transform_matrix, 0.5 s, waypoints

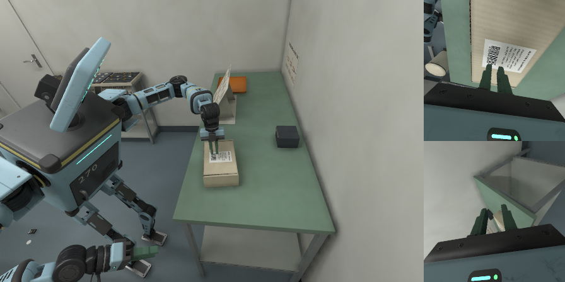R 515 -201 158, 65 58 -49, -51 -14 -85, 30. L 522 307 129, 11 -23 -97, 93 38 2, 13. Base. Camera 830 -344 802, -33 69 -64, 93 37 -8
right matrix: 0.562 -0.506 0.654 0.515 -0.803 -0.142 0.579 -0.201 -0.200 -0.851 -0.486 0.158; gripper: 0.030
left matrix: -0.361 0.926 0.108 0.522 0.898 0.377 -0.227 0.307 -0.251 0.015 -0.968 0.129; gripper: 0.013
base: 0.000 0.000 0.000

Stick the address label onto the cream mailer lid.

right matrix: 0.563 -0.505 0.654 0.514 -0.802 -0.142 0.580 -0.201 -0.200 -0.851 -0.485 0.158
left matrix: -0.371 0.925 0.089 0.524 0.896 0.381 -0.230 0.307 -0.246 -0.006 -0.969 0.129
